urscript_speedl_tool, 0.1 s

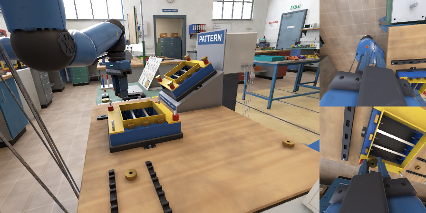R -156 170 646, 1 100 0, 74 -1 -67, 28. L -466 143 854, 1 100 1, 100 -1 5, 22. Base. Camera 313, -1 34 94, 100 4 0

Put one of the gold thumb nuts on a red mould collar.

speedl(in_tool([-0.083, -0.150, 0.033, 0.00, 0.00, 0.00]), a=5) # right
rq_move(255) # right
speedl(in_tool([0.000, 0.000, 0.000, 0.00, 0.00, 0.00]), a=5) # left
rq_move(196) # left
set_base([0.000, 0.000, 0.00])
